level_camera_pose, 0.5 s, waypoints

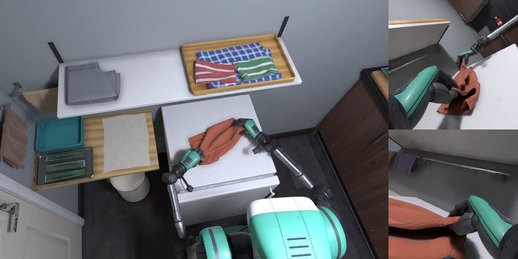R 282 1299 718, -65 64 42, -29 -71 64, 0, tips 15 39 124, 22 51 125, 3 51 125, -13 47 121, -28 49 110. L 89 1290 526, 45 76 47, -53 65 -54, 0, tips 15 -42 124, 22 -54 126, 4 -52 125, -13 -57 121, -27 -49 109. Base. Camera 1360, 4 88 47, 100 -4 0
R570825430435564542471429564000t500500500i500500500m500500500r500500500l500500500 L522823381545576547447565446000t500500500i500500500m500500500r500500500l500500500 B500500500

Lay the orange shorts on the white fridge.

R571826429435563543472428563000t502514495i498491497m501496498 L523826380546576546447565445000t501487495i499510496m500503498
